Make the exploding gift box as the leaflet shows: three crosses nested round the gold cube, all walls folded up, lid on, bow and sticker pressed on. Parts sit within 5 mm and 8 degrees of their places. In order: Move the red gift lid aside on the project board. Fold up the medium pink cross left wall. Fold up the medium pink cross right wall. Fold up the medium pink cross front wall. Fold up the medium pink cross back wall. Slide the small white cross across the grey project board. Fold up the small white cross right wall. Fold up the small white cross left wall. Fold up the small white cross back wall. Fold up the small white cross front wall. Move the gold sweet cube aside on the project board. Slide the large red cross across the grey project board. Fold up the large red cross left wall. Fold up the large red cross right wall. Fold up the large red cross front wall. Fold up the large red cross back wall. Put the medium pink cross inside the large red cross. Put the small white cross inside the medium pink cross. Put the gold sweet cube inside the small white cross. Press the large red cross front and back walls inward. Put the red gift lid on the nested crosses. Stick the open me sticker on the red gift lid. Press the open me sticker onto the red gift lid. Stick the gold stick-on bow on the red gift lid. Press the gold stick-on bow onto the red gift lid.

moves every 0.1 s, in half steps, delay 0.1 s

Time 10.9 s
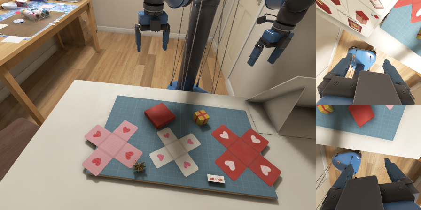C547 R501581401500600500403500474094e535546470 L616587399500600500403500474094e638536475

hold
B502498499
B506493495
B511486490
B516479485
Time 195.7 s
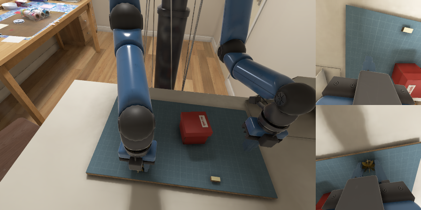C547 R495629303500600500401500510036e482548379 L584620318500600500401500510000e579575396

hold
L498500501
R500500500
hold
hold
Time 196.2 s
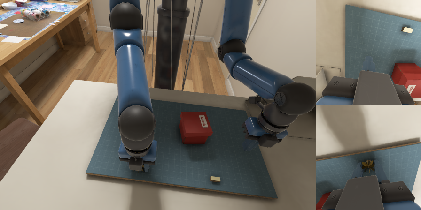C547 R495629303500600500401500510036e482547379 L584620318500600500401500510000e579575396

hold
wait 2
R499498503
hold
hold
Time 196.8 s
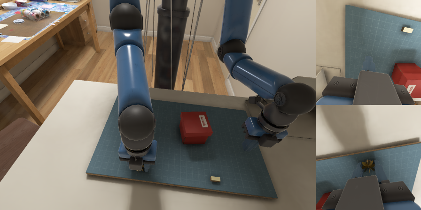C547 R495629303500600500401500510036e482548379 L584620318500600500401500510000e579575396

hold
R500484500
R505468504
R531462528500496500500
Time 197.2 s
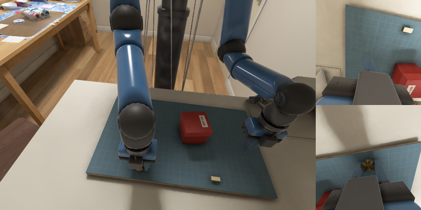C547 R495627303500600500401500510036e482549380 L584620318500600500401500510000e579575396

R559462554500494500500 L501500502
R577458565500492500500
R585450568501490502500
R589448567503488501500
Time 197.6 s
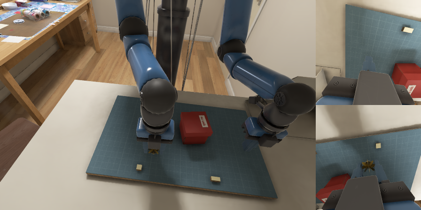C547 R509617315500600499400500505036e485560391 L584620318500600500401500510000e579575396

R590450565502488499500 L500502500
R591458566502490499500
R594468567502490499500
R583484560502490499500
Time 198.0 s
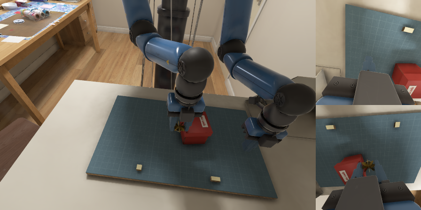C547 R528607329500600499400500497036e493565399 L584621318500600500401500510000e579575396

R563500545500494500500
R537506525
R514504508 L498500501
hold
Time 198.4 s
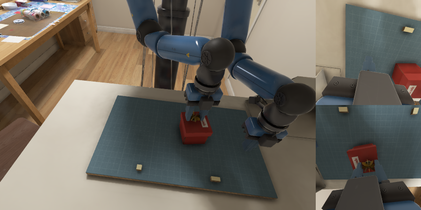C547 R540607337500600499400500493036e498566404 L584620318500600500401500510000e579575396

hold
R498512501500498500500 L500500500
R500522500
R500520500
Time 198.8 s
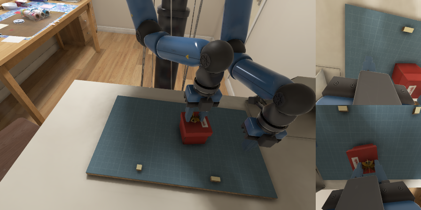C547 R540609337500600500400500492036e498566404 L584621318500600500401500510000e579575396

R500512500500500500514
R500506500
R500502500
hold
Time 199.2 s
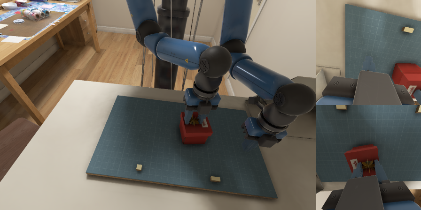C547 R540611337500600500400500492044e498566404 L584621318500600500401500510000e579575396

hold
hold
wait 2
R500484500
R500470500
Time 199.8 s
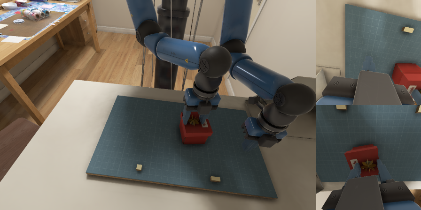C547 R540611337500600500400500492050e498567404 L584621318500600500401500510000e579575396

R501472502
R501486502
R498494501
hold
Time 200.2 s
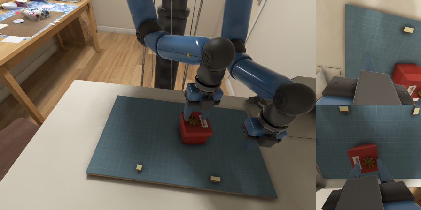C547 R540606337500600500400500492050e499566404 L584621318500600500401500510000e579575396

R500500500
R500500500500500500460
R500500500500500500460
R500500500500500500460
hold
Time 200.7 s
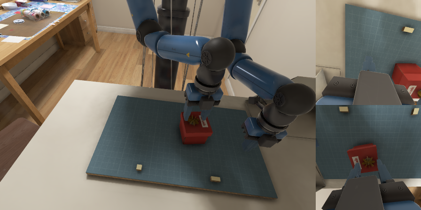C547 R540606337500600500400500492050e499566404 L584621318500600500401500510000e579575396

R501498502500500500460
R501498502500500500470
hold
hold
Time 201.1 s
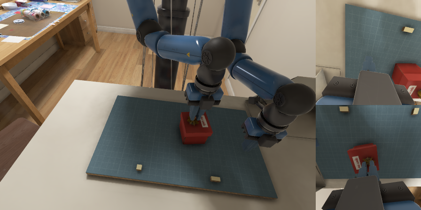C547 R540606337500600500400500492010e499566404 L584621318500600500401500510000e579575396

hold
hold
R500502500
R500508500
R498516501
